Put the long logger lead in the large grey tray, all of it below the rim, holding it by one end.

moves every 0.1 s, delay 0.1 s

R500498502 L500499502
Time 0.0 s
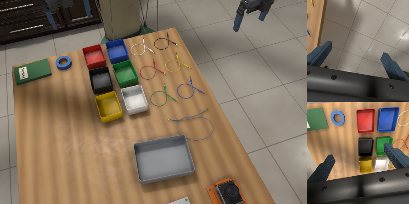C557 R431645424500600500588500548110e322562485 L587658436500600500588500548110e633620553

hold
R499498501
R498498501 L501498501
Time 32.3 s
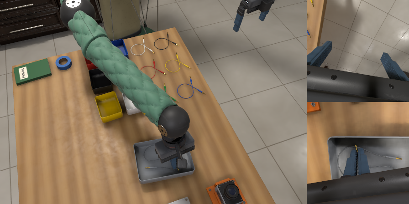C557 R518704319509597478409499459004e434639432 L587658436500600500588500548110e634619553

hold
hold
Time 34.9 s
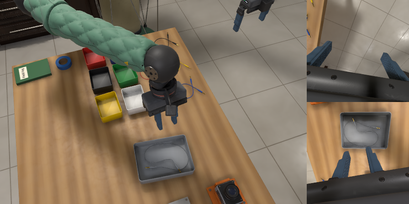C557 R509666337510597477409500459035e405621430 L587658436500600500588500548110e633619553

hold
hold
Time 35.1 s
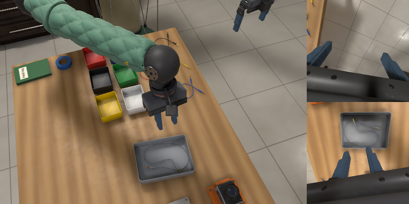C557 R509666337510597477409500459035e405621430 L587658436500600500588500548110e633619553

hold
hold
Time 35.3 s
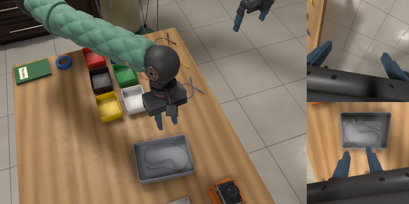C557 R510666337510597477409500459035e405621430 L587658436500600500588500548110e633619553

hold
hold
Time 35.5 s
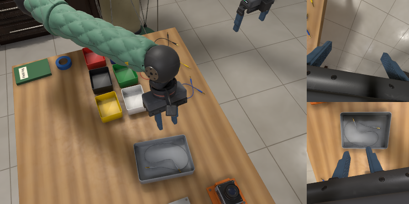C557 R510666337510597477409500459035e405621430 L587658436500600500588500548110e633619553

hold
hold
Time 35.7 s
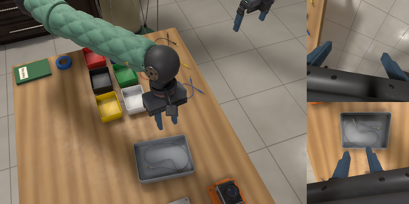C557 R510666337510597477409500459035e405621430 L587658436500600500588500548110e633619553

done
